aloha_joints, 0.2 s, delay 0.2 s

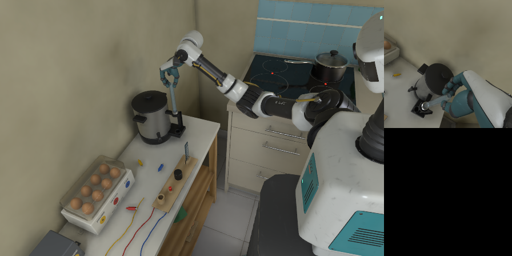R joints 43 44 83 37 -90 3, 544 -528 342, 0 0 -100, 98 -18 0, 12, tips 15 33 124, 24 60 125, 6 60 125, -10 43 56, -22 42 51. Torso joints 437. Base. Camera 218 337 945, 20 -70 -69, -97 -22 -6
[0.744, 0.764, 1.444, 0.648, -1.575, 0.049, 0.12, 0.015, 0.033, 0.124, 0.024, 0.060, 0.125, 0.006, 0.060, 0.125, -0.010, 0.043, 0.056, -0.022, 0.042, 0.051, 0.437, 0.000, 0.000, 0.000]

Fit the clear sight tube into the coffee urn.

[0.625, 0.761, 1.447, 0.654, -1.460, 0.065, 0.00, 0.016, 0.046, 0.120, 0.022, 0.053, 0.122, 0.006, 0.054, 0.123, -0.010, 0.042, 0.056, -0.021, 0.041, 0.051, 0.437, 0.000, 0.000, 0.000]
